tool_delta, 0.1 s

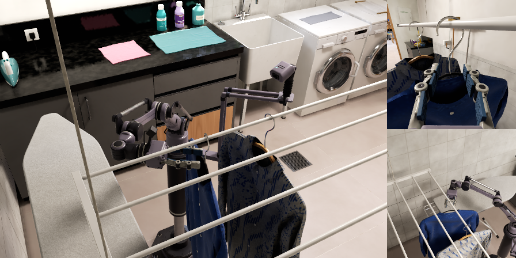R 13 741 817, 99 -2 -16, -16 0 -99, 45. Camera 2113, 1 61 79, 100 -1 0

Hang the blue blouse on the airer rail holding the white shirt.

R497504460492500499500
